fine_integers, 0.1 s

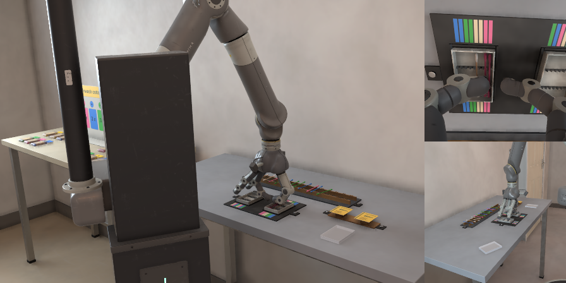R 174 -412 25, 2 1 -100, 88 47 2, 13, tips 0 -19 158, 30 124 157, 0 17 160, -30 125 157. Base. Camera -1118 135 580, 93 -26 -24, -28 -96 -5
17370,-41190,2497,16094,26884,262,1325,0,-1945,15808,3034,12446,15720,0,1710,16030,-3034,12465,15709,0,0,0

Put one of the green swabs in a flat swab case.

17388,-41767,3383,16089,26889,274,1339,0,-1932,15812,3034,12358,15795,0,1738,16045,-3034,12461,15720,17,0,-1
